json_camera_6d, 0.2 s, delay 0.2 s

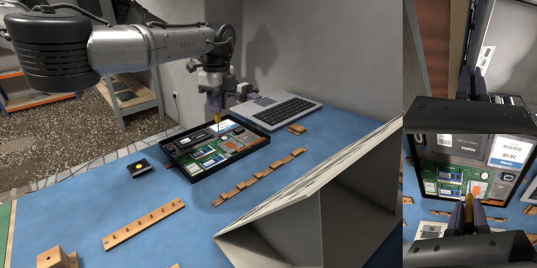R 45 -79 599, 6 84 54, 59 -47 66, 16. L 244 -154 943, 55 42 -72, -6 -84 -54, 5. Base. Camera 406, -7 -84 -54
{"right": {"position": [0.045, -0.079, 0.599], "rotation": [-0.803, -0.276, 0.528, 0.592, -0.467, 0.657], "gripper": 0.016}, "left": {"position": [0.244, -0.154, 0.943], "rotation": [0.831, -0.345, 0.437, -0.064, -0.839, -0.541], "gripper": 0.005}, "base": [0.000, 0.000, 0.000]}

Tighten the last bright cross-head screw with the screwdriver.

{"right": {"position": [0.045, -0.076, 0.600], "rotation": [-0.989, 0.128, -0.080, -0.136, -0.527, 0.839], "gripper": 0.000}, "left": {"position": [0.244, -0.155, 0.942], "rotation": [0.831, -0.347, 0.435, -0.068, -0.839, -0.540], "gripper": 0.000}, "base": [0.000, 0.000, 0.000]}
